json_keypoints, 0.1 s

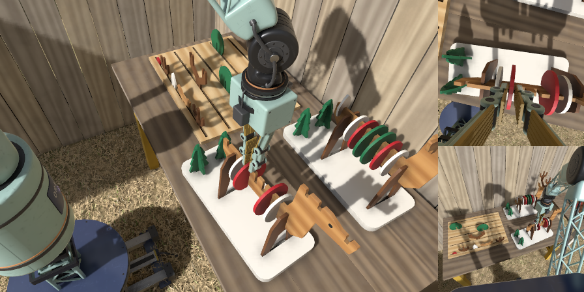R 645 -303 242, 0 1 -100, 10 -99 -1, 15. Base. Camera 336 -698 875, 31 57 -76, 89 -46 1
{"arm": {"points": [645.1, -303.9, 362.2, 643.3, -285.8, 242.3, 646.9, -320.7, 242.1]}, "base": [0.0, 0.0, 0.000]}

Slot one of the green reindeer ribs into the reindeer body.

{"arm": {"points": [644.8, -303.8, 374.9, 643.1, -285.6, 255.0, 646.6, -320.6, 254.8]}}
